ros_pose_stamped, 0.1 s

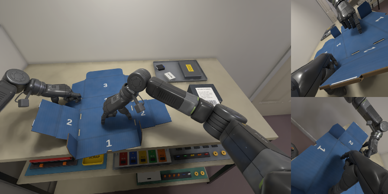R 479 20 13, 1 1 -100, 0 100 1, 71, tips 16 -13 122, 15 102 124, 6 44 75, -10 40 66, -22 39 59. L 614 220 0, 3 -12 -99, -22 97 -12, 31, tips 15 -15 107, 16 -78 108, 6 -44 75, -10 -40 66, -21 -39 59. Base. Head -13 42. Camera 117 -18 526, 67 -16 -73, -22 -98 2
right_pose: {position: {x: 0.4790, y: 0.0197, z: 0.0133}, orientation: {x: -0.001, y: 1.000, z: 0.006, w: 0.005}}
right_gripper: {position: 0.0710}
right_thumb: {thumb_x: 0.0155, thumb_y: -0.0131, thumb_z: 0.1221}
right_index: {index_x: 0.0153, index_y: 0.1020, index_z: 0.1245}
right_middle: {middle_x: 0.0061, middle_y: 0.0439, middle_z: 0.0747}
right_ring: {ring_x: -0.0100, ring_y: 0.0402, ring_z: 0.0661}
right_little: {little_x: -0.0216, little_y: 0.0391, little_z: 0.0595}
left_pose: {position: {x: 0.6143, y: 0.2205, z: 0.0001}, orientation: {x: -0.112, y: 0.992, z: -0.060, w: 0.007}}
left_gripper: {position: 0.0306}
left_thumb: {thumb_x: 0.0155, thumb_y: -0.0152, thumb_z: 0.1071}
left_index: {index_x: 0.0159, index_y: -0.0779, index_z: 0.1076}
left_middle: {middle_x: 0.0063, middle_y: -0.0436, middle_z: 0.0745}
left_ring: {ring_x: -0.0097, ring_y: -0.0404, ring_z: 0.0657}
left_little: {little_x: -0.0214, little_y: -0.0391, little_z: 0.0593}
base: {forward: 0.0000, left: 0.0000, turn_left: 0.000}
head: {pan: -0.221, tilt: 0.727}

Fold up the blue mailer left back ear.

right_pose: {position: {x: 0.4769, y: 0.0174, z: -0.0018}, orientation: {x: 0.002, y: 1.000, z: -0.003, w: 0.000}}
right_gripper: {position: 0.0558}
right_thumb: {thumb_x: 0.0189, thumb_y: -0.0086, thumb_z: 0.1232}
right_index: {index_x: 0.0158, index_y: 0.0909, index_z: 0.1268}
right_middle: {middle_x: 0.0061, middle_y: 0.0439, middle_z: 0.0748}
right_ring: {ring_x: -0.0100, ring_y: 0.0404, ring_z: 0.0663}
right_little: {little_x: -0.0212, little_y: 0.0390, little_z: 0.0599}
left_pose: {position: {x: 0.6141, y: 0.2135, z: -0.0007}, orientation: {x: -0.112, y: 0.990, z: -0.084, w: 0.008}}
left_gripper: {position: 0.0300}
left_thumb: {thumb_x: 0.0165, thumb_y: -0.0157, thumb_z: 0.1068}
left_index: {index_x: 0.0160, index_y: -0.0774, index_z: 0.1077}
left_middle: {middle_x: 0.0063, middle_y: -0.0436, middle_z: 0.0746}
left_little: {little_x: -0.0212, little_y: -0.0391, little_z: 0.0593}
base: {forward: 0.0000, left: 0.0001, turn_left: 0.001}
